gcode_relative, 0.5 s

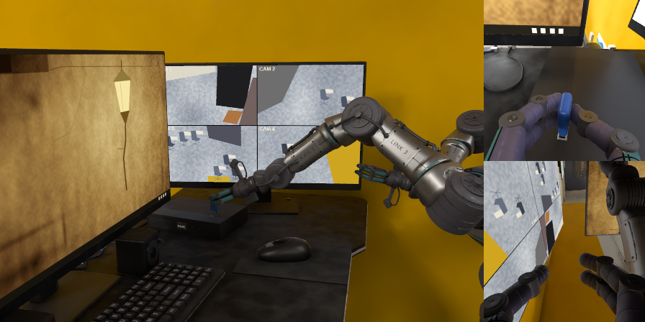R 333 113 154, 72 64 26, -67 74 0, 22, tips 0 -17 96, 8 16 97, -8 16 97. L 493 415 85, 68 60 -42, 65 -76 -4, 2, tips 0 7 94, 8 -6 97, -8 -6 96. Camera -493 910 413, 85 -49 -21, -50 -87 -1

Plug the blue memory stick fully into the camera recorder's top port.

T1 G91 G1 X0.0 Y0.0 Z0.0 A0.0 B0.0 C0.0 S22.6
T2 G91 G1 X-0.3 Y-0.2 Z-3.1 A0.0 B0.0 C0.0 S0.0
